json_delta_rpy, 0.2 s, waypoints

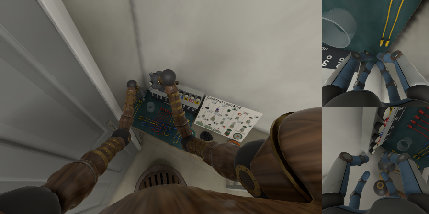R 730 -94 383, 68 12 -72, -45 84 -28, 58, tips 0 -39 179, 39 0 179, 0 39 179, -39 0 179. L 862 46 101, 34 -16 -93, -37 88 -29, 19, tips 0 19 179, 19 0 179, 0 -19 179, -19 0 178. Base. Head -10 54. Camera 109 -14 946, 57 -11 -82, -18 -98 0

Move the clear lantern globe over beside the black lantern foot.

{"right": {"position": {"x": -2.2, "y": 30.1, "z": -95.1}, "rotation": {"roll": 0.4, "pitch": 12.8, "yaw": -9.5}, "grip": 0.37, "thumb": {"thumb_x": 0.0, "thumb_y": -8.3, "thumb_z": 0.0}, "index": {"index_x": 8.4, "index_y": 0.0, "index_z": 0.0}, "middle": {"middle_x": 0.0, "middle_y": 8.5, "middle_z": 0.0}, "ring": {"ring_x": -7.9, "ring_y": 0.0, "ring_z": 0.0}}, "left": {"position": {"x": 14.2, "y": 19.7, "z": -27.1}, "rotation": {"roll": 1.7, "pitch": -0.9, "yaw": -4.2}, "index": {"index_x": 0.5, "index_y": -0.2, "index_z": -0.2}, "middle": {"middle_x": 0.0, "middle_y": -0.5, "middle_z": -0.2}, "ring": {"ring_x": -0.2, "ring_y": -0.1, "ring_z": -0.1}}, "base": {"forward": 0.1, "left": -0.1, "turn_left": 0.0}, "head": {"pan": 0.0, "tilt": -0.1}}
